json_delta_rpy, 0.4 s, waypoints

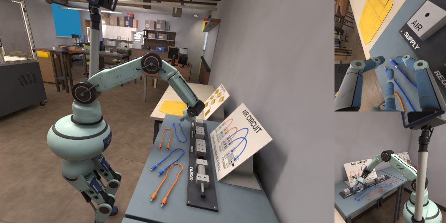R 566 186 76, -5 76 -65, 5 -65 -76, 30, tips 0 -23 146, 20 12 147, -20 12 147. Base. Camera 351 -835 572, 7 91 -41, 99 -3 10

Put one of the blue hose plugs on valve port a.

{"arm": {"position": {"x": -1.5, "y": 8.9, "z": -25.9}, "rotation": {"roll": -0.3, "pitch": 0.9, "yaw": 0.4}, "thumb": {"thumb_x": 0.0, "thumb_y": 0.1, "thumb_z": -0.3}, "index": {"index_x": 0.0, "index_y": 0.2, "index_z": -0.5}, "middle": {"middle_x": 0.0, "middle_y": 0.2, "middle_z": -0.5}}}
